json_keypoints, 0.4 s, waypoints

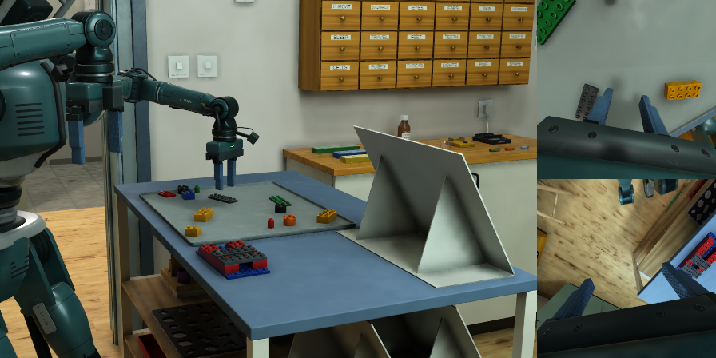R 369 -194 287, 0 0 -100, 0 100 0, 110. L 316 512 76, 0 0 -100, -25 -97 0, 44. Base. Camera 1049 -1260 503, -32 92 -21, 95 32 0
{"right": {"points": [368.5, -194.4, 406.7, 368.5, -259.2, 286.6, 368.5, -129.2, 286.8]}, "left": {"points": [315.8, 512.8, 195.6, 308.0, 481.7, 75.6, 323.8, 543.3, 75.5]}, "base": [0.0, 0.0, 0.000]}

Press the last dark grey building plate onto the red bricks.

{"right": {"points": [368.6, -194.2, 406.3, 368.6, -259.1, 286.3, 368.6, -129.1, 286.4]}, "left": {"points": [272.2, 605.6, 171.9, 258.2, 577.1, 51.9, 285.6, 634.6, 52.0]}}
